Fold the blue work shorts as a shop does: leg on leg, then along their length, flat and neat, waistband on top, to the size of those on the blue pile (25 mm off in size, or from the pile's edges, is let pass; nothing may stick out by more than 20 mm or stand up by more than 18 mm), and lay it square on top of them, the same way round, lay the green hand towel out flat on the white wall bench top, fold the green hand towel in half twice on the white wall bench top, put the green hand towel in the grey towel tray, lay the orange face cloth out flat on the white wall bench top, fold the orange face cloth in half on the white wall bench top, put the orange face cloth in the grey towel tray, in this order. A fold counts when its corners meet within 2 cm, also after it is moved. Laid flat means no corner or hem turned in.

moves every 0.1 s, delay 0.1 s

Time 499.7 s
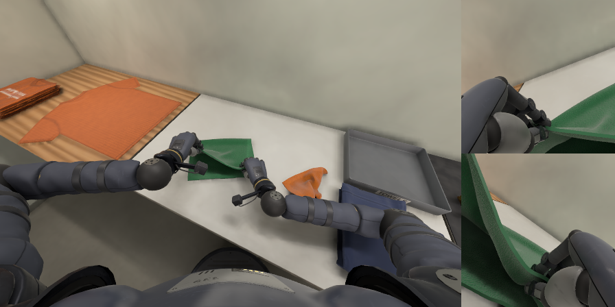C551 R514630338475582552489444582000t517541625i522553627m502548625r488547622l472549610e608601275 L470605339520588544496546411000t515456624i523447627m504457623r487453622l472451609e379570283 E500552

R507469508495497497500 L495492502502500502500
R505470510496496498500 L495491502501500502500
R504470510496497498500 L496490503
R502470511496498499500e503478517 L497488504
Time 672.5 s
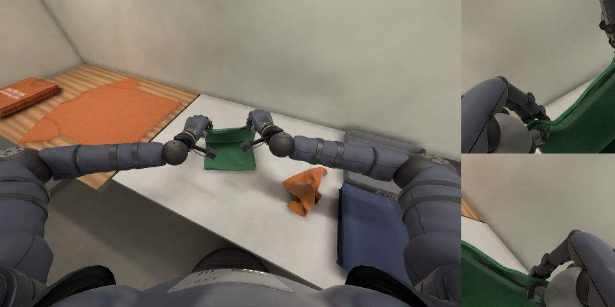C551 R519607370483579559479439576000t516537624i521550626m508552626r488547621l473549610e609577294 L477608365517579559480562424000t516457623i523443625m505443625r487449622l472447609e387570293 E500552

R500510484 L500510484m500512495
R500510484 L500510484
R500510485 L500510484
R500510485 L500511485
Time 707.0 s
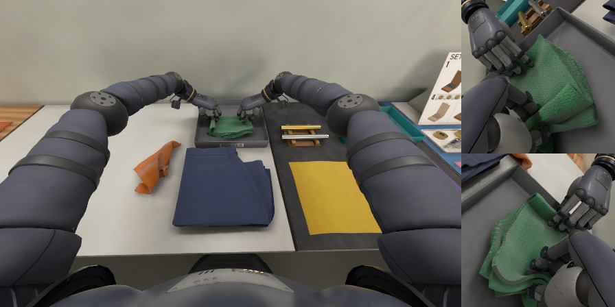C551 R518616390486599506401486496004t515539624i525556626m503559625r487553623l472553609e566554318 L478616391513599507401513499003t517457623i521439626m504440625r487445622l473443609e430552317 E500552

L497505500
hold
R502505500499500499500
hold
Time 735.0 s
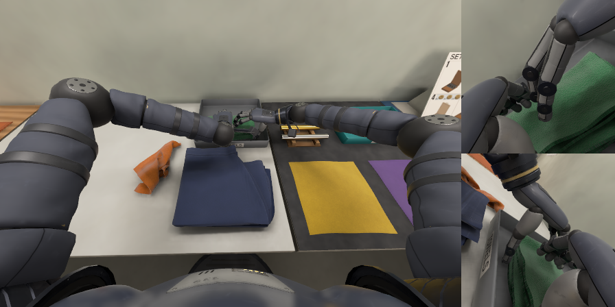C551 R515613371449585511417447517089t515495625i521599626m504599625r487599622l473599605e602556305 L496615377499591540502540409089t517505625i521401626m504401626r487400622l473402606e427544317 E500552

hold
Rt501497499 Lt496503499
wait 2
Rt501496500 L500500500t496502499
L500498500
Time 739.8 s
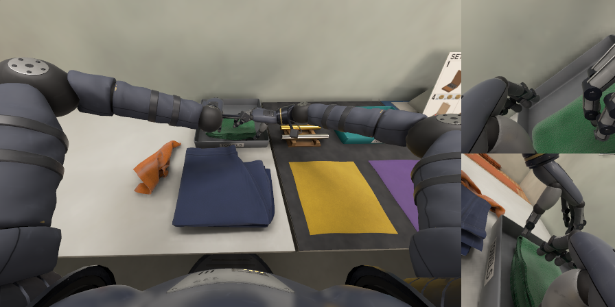C551 R515611368448585511417447517090t515494625i521599626m504599625r487599622l473599605e604554303 L486600378499591541502541409090t515506625i521401626m504401626r487400622l473402606e416533312 E500552

R500501498 L487492499
R500501498 L486492498499503500500
R500502499 L486493497498506500500
R499502499 L485494497498508500500
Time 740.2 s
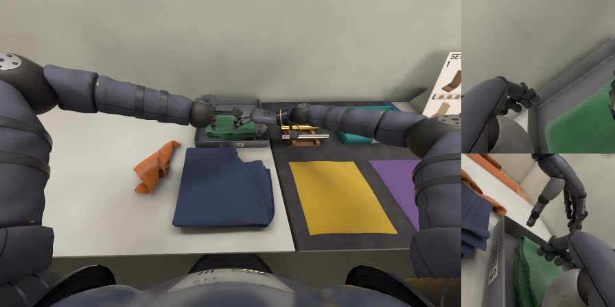C551 R516612367448585511417447517090t515494625i521599626m504599625r487599622l473599605e605555302 L480596377500592540499540408090t515506625i521401626m504401626r487400622l473402606e409530308 E500552

R499502499 L486494496499508500500
R500503499 L486495496499508500500
R500503500 L487497495498507500500e481494487
R500502500 L491498497499504500500
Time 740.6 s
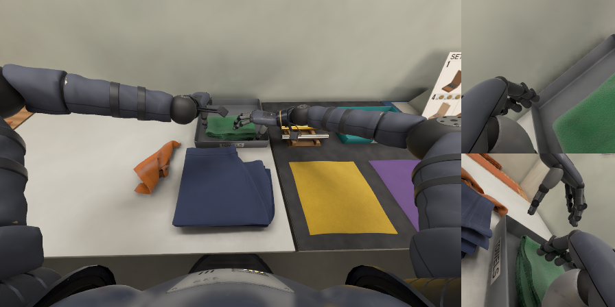C551 R516613367448585511417447517090t515494625i521599626m504599625r487599622l473599605e605555302 L475594375505593538488538408090t515506625i521401626m504401626r487400622l473402606e400529303 E500552

hold
hold
hold
R500500502
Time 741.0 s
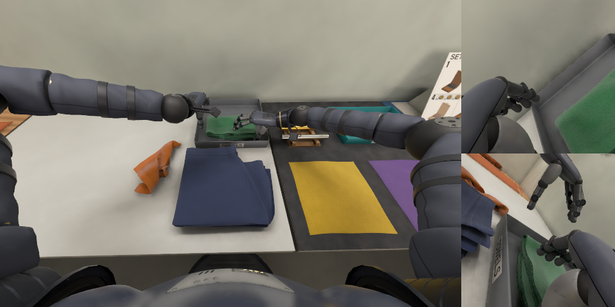C551 R516613367448585511417447517090t515494625i521599626m504599625r487599622l473599605e605556302 L473594375505593537486537408090t515506625i521401626m504401626r487400622l473402606e399528302 E500552

R500499504
R500499505
R500499505
R500498504
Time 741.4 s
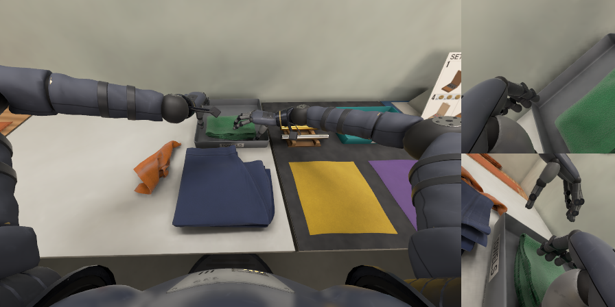C551 R516613369448585511417447517090t515494625i521599626m504599625r487599622l473599605e603556303 L473594375505593537486537408090t515506625i521401626m504401626r487400622l473402606e399528302 E500552

R501497504
R501497504
R500498504
R500498505
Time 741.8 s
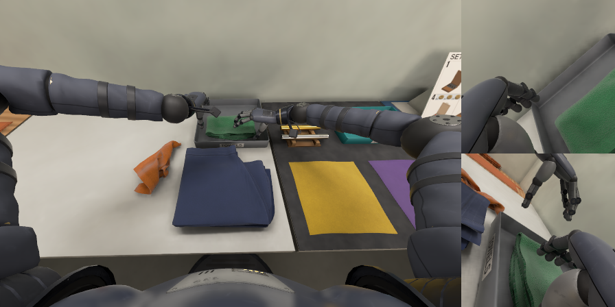C551 R516612370448585511417447517090t515494625i521599626m504599625r487599622l473599605e602555304 L473594375505593537486537408090t515506625i521401626m504401626r487400622l473402606e399528302 E500552

R500498505
R500499504
R501500504
R501501503
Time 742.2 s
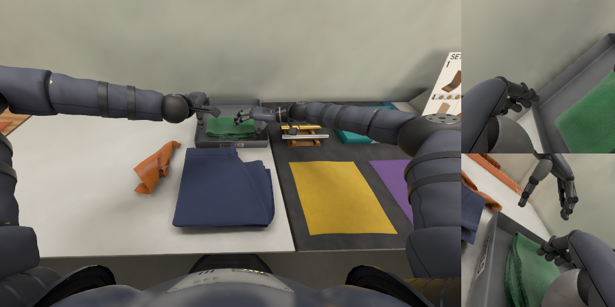C551 R516612372448585511417447517090t515494625i521599626m504599625r487599622l473599605e601556305 L473594375505593537486537408090t515506625i521401626m504401626r487400622l473402606e399528302 E500552

hold
hold
hold
L507501500500499499500
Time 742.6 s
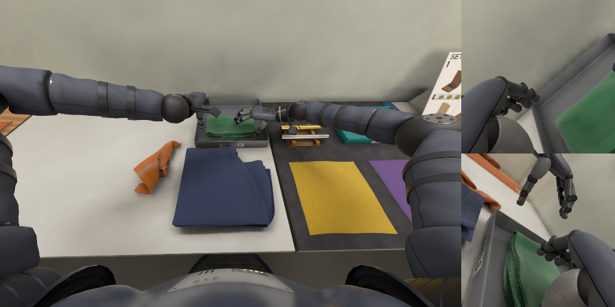C551 R516612373448585511417447517090t515494625i521599626m504599625r487599622l473599605e601556305 L473594375505593537486537408090t515506625i521401626m504401626r487400622l473402606e399528302 E500552

L514503501500498497500
L518505502500497497500
L518505502500497497500
L517506501501497496500e514505509
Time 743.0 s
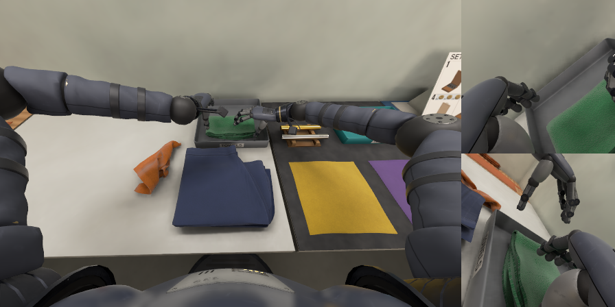C551 R516612373448585511417447517090t515494625i521599626m504599625r487599622l473599605e601556305 L480596375508593537491538408090t515506625i521401626m504401626r487400622l473402606e404531306 E500552

L516506501501497496500
L516507501500497496500
L516508501500497497500
L515509500501497497500
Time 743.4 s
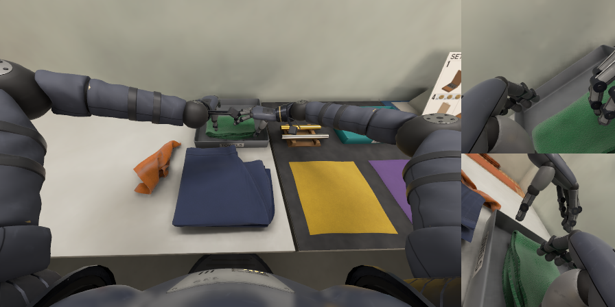C551 R516612373448585511417447517090t515494625i521599626m504599625r487599622l473599605e601556305 L487599376511592538498539408090t515506625i521401626m504401626r487400622l473402606e410534309 E500552

L516510500501498497500
L514511501501498497500
L513512501501498498500
L512513500501497498500e513508506
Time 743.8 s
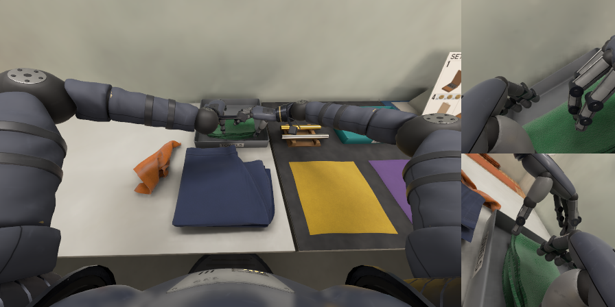C551 R516612373448585511417447517090t515494625i521599626m504599625r487599622l473599605e601556305 L493604376514591540502540408090t515506625i521401626m504401626r487400622l473402606e415539313 E500552

L511514500501498498500
L509516500
L507516501
L506517500
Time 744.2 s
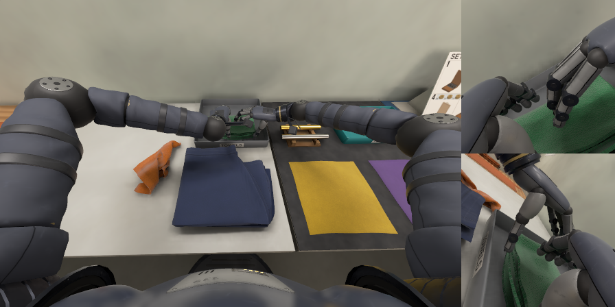C551 R516612373448585511417447517090t515494625i521599626m504599625r487599622l473599605e601556305 L498610377514590541505540409090t515506625i521401626m504401626r487400622l473402606e420544315 E500552

L504515501
L502510502
L501502503
L500499503
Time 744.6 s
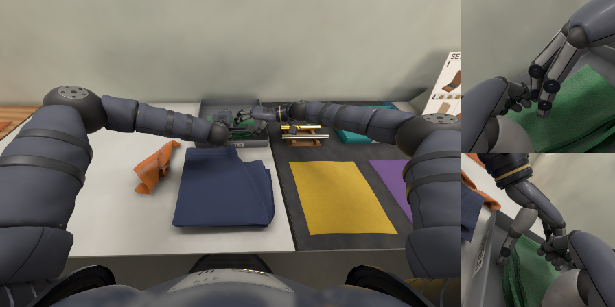C551 R516612373448585511417447517090t515494625i521599626m504599625r487599622l473599605e601556305 L499614378514590541505541409090t515506625i521401626m504401626r487400622l473402606e422547315 E500552

L500498503
L500498503
L500498503e501495500
L500499503
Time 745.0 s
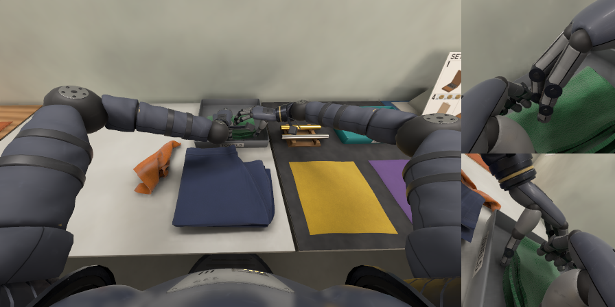C551 R516612373448585511417447517090t515494625i521599626m504599625r487599622l473599605e601556305 L499614379514590541505541409090t515506625i521401626m504401626r487400622l473402606e422546315 E500552

L500500503
L500501502t500499500
L500502501
L500503501
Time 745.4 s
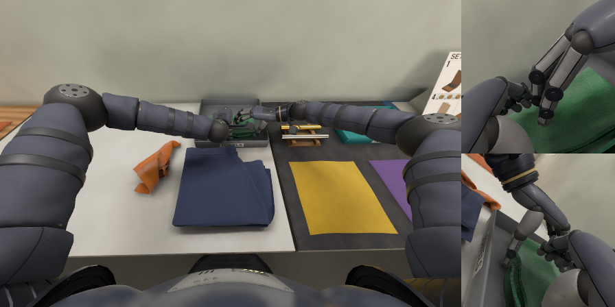C551 R516612373448585511417447517090t515494625i521599626m504599625r487599622l473599605e601556305 L499614380514590541505541409090t515506624i521401626m504401626r487400622l473402606e423547316 E500552

L499503500
L499502500
Lt500499500
hold
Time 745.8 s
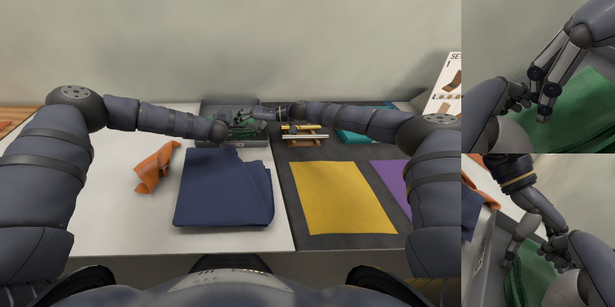C551 R516612373448585511417447517090t515494625i521599626m504599625r487599622l473599605e601555305 L499615380514590541505541409089t515506624i521401626m504401626r487400622l473402606e423547316 E500552

hold
L501500498
L501500496
L500500494
L500500494
L500499495
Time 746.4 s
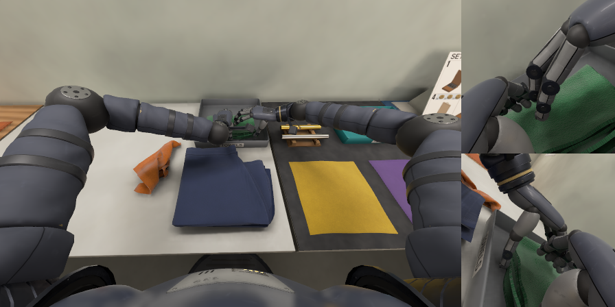C551 R516612373448585511417447517090t515494625i521599626m504599625r487599622l473599605e601556305 L499615378514590541505541409089t515505624i521401626m504401626r487400622l473402606e422547316 E500552

L501499495
L501498496
L501497497
L501496498
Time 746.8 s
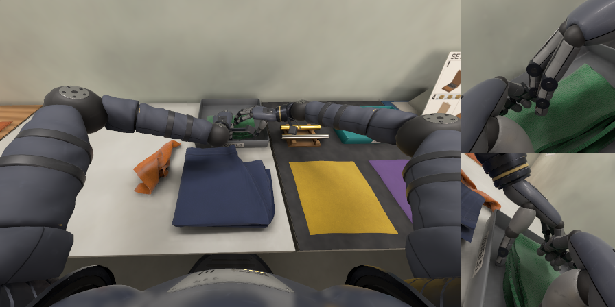C551 R516612373448585511417447517090t515494625i521599626m504599625r487599622l473599605e601556305 L499614376514590541505541409089t515505624i521401626m504401626r487400622l473402606e422547315 E500552

L501496499
L501497500
hold
hold
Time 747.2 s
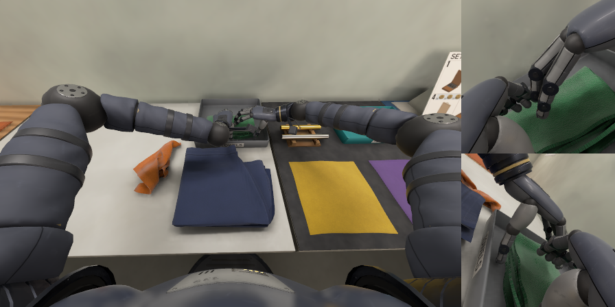C551 R516612373448585511417447517090t515494625i521599626m504599625r487599622l473599605e601556305 L500613376514590541505541409089t515505624i521401626m504401626r487400622l473402606e422546315 E500552

hold
R501498501 L497492500e498492499
L494484500e492486497
R501498501 L491481500499501501500e490486496
R500500502 L489483499499502502500e489485495
